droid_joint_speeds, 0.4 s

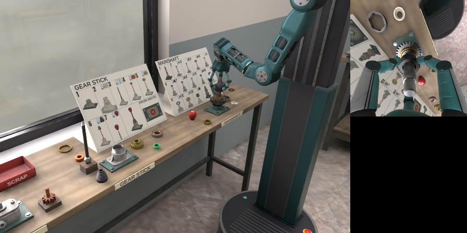R joints 93 13 100 -33 -88 -130, 1 -400 139, 0 0 -100, 86 50 0, 40, tips 0 -27 152, 25 15 152, -24 14 152. Torso joints 792. Base. Camera 1270 448 739, -66 -60 -46, -68 73 2

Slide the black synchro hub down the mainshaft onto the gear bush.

[-0.01, -0.03, -0.14, -0.01, 0.14, 0.10, 0.83, 0.000, 0.000, 0.000, 0.001, -0.001, 0.002, 0.000, 0.000, 0.000, 0.000, 0.000, 0.000, 0.000]
